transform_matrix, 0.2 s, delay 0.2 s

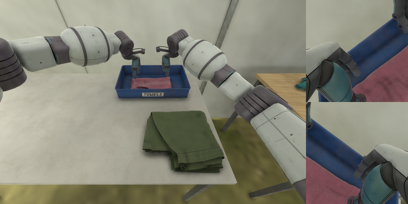R 966 -90 86, -9 0 -100, 99 10 -9, 46, tips 21 24 153, 30 91 155, 6 91 155. L 951 113 81, -9 0 -100, -99 10 9, 45, tips 21 -25 153, 30 -91 155, 6 -91 155. Base. Head 0 46. Camera 230 0 545, 70 0 -72, 0 -100 0
right matrix: -0.103 0.991 -0.088 0.966 0.995 0.103 -0.003 -0.090 0.006 -0.087 -0.996 0.086; gripper: 0.046; thumb: 0.021 0.024 0.153; index: 0.030 0.091 0.155; middle: 0.006 0.091 0.155
left matrix: -0.101 -0.990 -0.094 0.951 -0.995 0.102 -0.005 0.113 0.014 0.093 -0.996 0.081; gripper: 0.045; thumb: 0.021 -0.025 0.153; index: 0.030 -0.091 0.155; middle: 0.006 -0.091 0.155
base: 0.000 0.000 0.000
head: 0.000 0.801

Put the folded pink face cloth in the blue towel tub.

right matrix: -0.106 0.991 -0.087 0.969 0.994 0.106 -0.002 -0.090 0.007 -0.087 -0.996 0.080; middle: 0.006 0.092 0.155
left matrix: -0.097 -0.991 -0.094 0.955 -0.995 0.097 -0.005 0.114 0.014 0.093 -0.996 0.076; middle: 0.006 -0.091 0.154
head: 0.002 0.801
